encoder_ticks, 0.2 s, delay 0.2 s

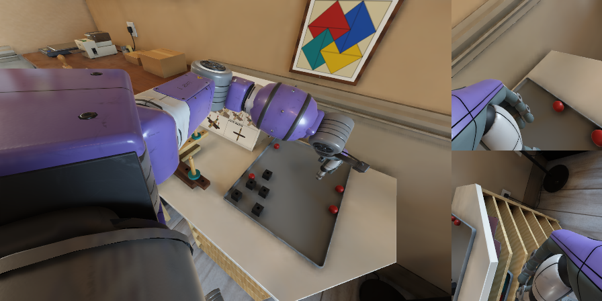R joints -32 37 -18 132 -145 4 -99, 171 -53 12, 23 96 -15, 70 -27 -66, 4, tips 15 37 125, 21 56 125, 4 56 125, -12 57 122. L joints 115 54 -97 108 45 -65 75, 579 212 105, 0 -1 -100, -99 -15 1, 36, tips 15 -22 125, 24 -73 126, 7 -72 125, -10 -40 66. Torso joints 328. Base. Head 63 44. Camera 151 73 512, 33 64 -70, 89 -46 0
1684,2465,1841,3555,404,2099,923,4,15,37,125,21,56,125,4,56,125,-12,57,122,3356,2658,949,3271,2564,1303,2904,36,15,-22,125,24,-73,126,7,-72,125,-10,-40,66,328,0,0,2048,2763,2549

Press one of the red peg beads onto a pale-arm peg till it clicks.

1685,2466,1840,3554,404,2098,923,4,16,38,124,21,56,125,4,57,125,-12,57,122,3325,2455,958,3041,2542,1216,3053,36,15,-21,125,24,-73,126,7,-72,125,-10,-40,65,328,0,0,2048,2763,2549
